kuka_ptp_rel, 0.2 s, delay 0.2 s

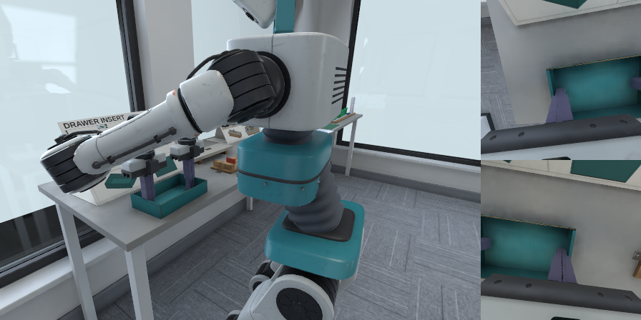R joints 60 24 -74 97 -117 96 72, 432 -77 18, 0 0 -100, -6 -100 0, 0. L joints 62 28 -75 97 -115 94 61, 443 108 18, 0 1 -100, -7 -100 -1, 0. Torso joints 322. Base. Camera -146 607 415, 44 -84 -32, -88 -47 0

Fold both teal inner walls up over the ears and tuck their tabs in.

R: PTP_REL {A1 -0.13, A2 0.95, A3 1.19, A4 1.22, A5 0.97, A6 -0.81, A7 -0.15}
R: GRIP(5.0)
L: PTP_REL {A1 -0.21, A2 1.03, A3 1.41, A4 0.92, A5 1.35, A6 -0.90, A7 -0.57}
